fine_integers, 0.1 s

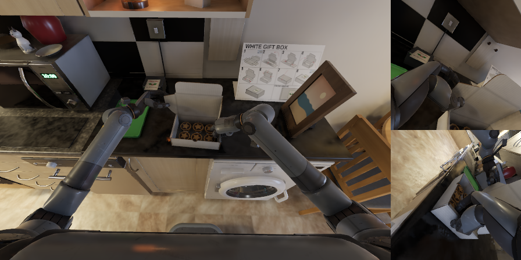R 515 -108 49, 31 0 -95, 10 99 4, 4, tips 17 39 122, 25 59 124, 6 60 124, -13 40 62. L 625 139 157, 21 -94 -27, -98 -21 -2, 37, tips 16 -20 123, 26 -74 124, 6 -73 124, -13 -40 66. Base. Head 1 52. Camera 125 0 590, 61 1 -79, 1 -100 0
51459,-10786,4907,1525,28226,313,363,1680,3925,12233,2461,5912,12400,560,5965,12392,-1322,4031,6169,62495,13935,15712,15794,-12981,12156,3697,1636,-1996,12323,2598,-7373,12447,560,-7315,12396,-1309,-4002,6637,0,0,0,141,9139

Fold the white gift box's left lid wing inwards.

51451,-10743,4983,1536,28215,298,0,2106,6600,10913,2373,4553,11853,560,4600,11746,-1319,4029,5978,62427,13731,15643,15797,-12980,12152,3737,1646,-1996,12324,2582,-7431,12456,560,-7389,12391,-1316,-4018,6621,1,0,3,144,9135
